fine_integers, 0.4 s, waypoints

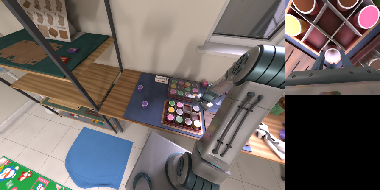R 497 -10 71, 1 0 -100, 53 85 1, 45. Base. Camera -12 185 724, 52 29 -81, 48 -88 0
49726,-1041,7066,8610,30140,71,4490,0,0,0

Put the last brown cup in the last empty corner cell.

49673,-1053,6983,8617,30145,75,5980,1,1,-2
